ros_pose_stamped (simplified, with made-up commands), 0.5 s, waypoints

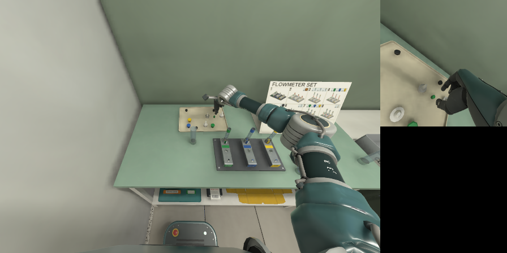R 730 -153 922, 0 -1 -100, 100 1 0, 12, tips 15 28 125, 15 66 126, 6 44 74, -10 40 66, -21 39 60. Base. Camera 132 -2 1477, 64 1 -77, 2 -100 0
pose: {position: {x: 0.7298, y: -0.1529, z: 0.9216}, orientation: {x: 0.703, y: 0.711, z: -0.003, w: 0.002}}
gripper: {position: 0.0118}
thumb: {thumb_x: 0.0154, thumb_y: 0.0279, thumb_z: 0.1248}
index: {index_x: 0.0152, index_y: 0.0657, index_z: 0.1257}
middle: {middle_x: 0.0062, middle_y: 0.0437, middle_z: 0.0742}
ring: {ring_x: -0.0099, ring_y: 0.0403, ring_z: 0.0659}
little: {little_x: -0.0210, little_y: 0.0392, little_z: 0.0598}
base: {forward: 0.0000, left: 0.0000, turn_left: 0.000}

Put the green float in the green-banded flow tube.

pose: {position: {x: 0.7326, y: -0.1507, z: 0.8817}, orientation: {x: 0.703, y: 0.711, z: -0.002, w: 0.003}}
gripper: {position: 0.0119}
thumb: {thumb_x: 0.0155, thumb_y: 0.0278, thumb_z: 0.1248}
index: {index_x: 0.0150, index_y: 0.0657, index_z: 0.1257}
middle: {middle_x: 0.0065, middle_y: 0.0437, middle_z: 0.0737}
ring: {ring_x: -0.0099, ring_y: 0.0403, ring_z: 0.0653}
little: {little_x: -0.0207, little_y: 0.0392, little_z: 0.0600}
